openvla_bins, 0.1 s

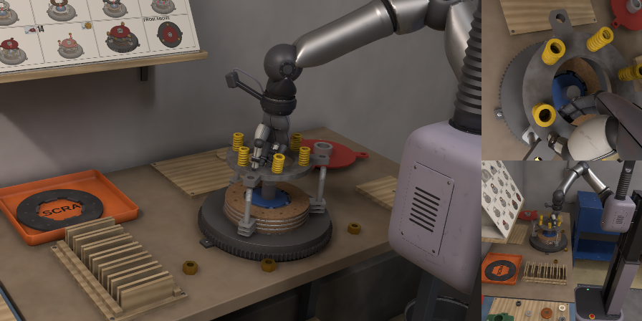R 29 14 1222, -39 91 -14, 35 29 89, 15, tips 14 36 100, 19 65 105, 8 61 106, -8 37 47. Base. Camera 676, 8 -91 -41

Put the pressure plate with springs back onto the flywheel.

128 128 128 128 128 129 0 129 129 128 128 128 128 128 128 127 128 128 128 128 128 128
